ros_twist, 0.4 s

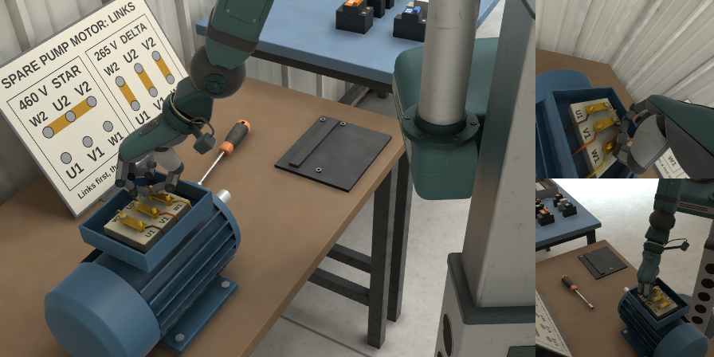R 55 568 204, -4 4 -100, 8 100 4, 0, tips 19 36 107, 22 55 109, 6 44 70. Base. Camera -720 337 868, 77 5 -64, 1 -100 -6

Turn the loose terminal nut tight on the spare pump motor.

twist: {linear: {x: 0.000, y: 0.000, z: 0.000}, angular: {x: 0.00, y: 0.00, z: 0.00}}
gripper: {position: 0.004}
thumb: {thumb_x: -0.002, thumb_y: -0.033, thumb_z: 0.011}
index: {index_x: -0.010, index_y: 0.038, index_z: 0.013}
middle: {middle_x: 0.000, middle_y: 0.000, middle_z: 0.000}
cmd_vel: {linear: {x: 0.000, y: 0.000}, angular: {z: -0.003}}
